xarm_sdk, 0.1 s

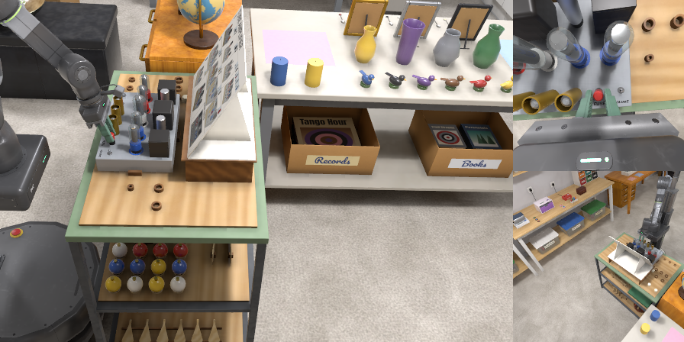R 387 45 97, 26 0 -96, 1 -100 0, 22. Base. Camera 712 -1134 1068, 7 73 -68, 100 -3 7
arm.set_servo_cartesian([387.2, 45.5, 97.0, 180.0, -15.3, 0.5])
arm.set_gripper_position(167)
base.move(0.0, 0.0, 0.0)

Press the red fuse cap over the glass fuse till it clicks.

arm.set_servo_cartesian([386.8, 45.6, 96.9, 179.9, -15.1, 0.6])
arm.set_gripper_position(244)
base.move(0.0, -0.1, 0.0)
